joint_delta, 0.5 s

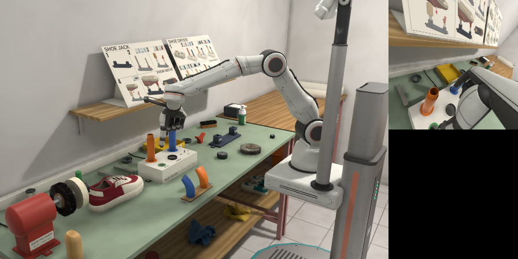R joints -46 29 83 -69 87 95, 619 351 185, 18 7 -98, 55 -83 5, 80, tips 21 -2 176, 21 136 178, 9 62 106, -14 57 94, -30 55 84. Torso joints 465. Base. Camera -458 1506 762, 58 -75 -32, -79 -62 0

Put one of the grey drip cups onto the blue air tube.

R521404676507393577467t500523500i500477499m500500500r500500500l500500499
